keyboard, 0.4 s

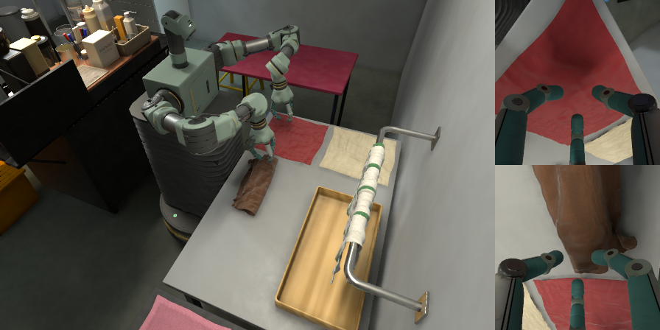R 38 910 898, 19 98 -8, -37 15 92, 42, tips 0 -29 147, 25 14 147, -25 15 147. L 133 914 1147, 18 98 -9, 59 -4 80, 43, tips 0 30 147, 25 -15 147, -25 -15 147. Base. Camera 1769, -3 73 68, 100 4 0

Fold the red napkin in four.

R> a2 r5 w19 i1 e2 j2 z9 thumb 0 -5 0 index 4 3 0 middle -4 2 0 L> d22 r6 s11 i2 e9 j2 z11 thumb 0 5 0 index 4 -2 0 middle -4 -2 0
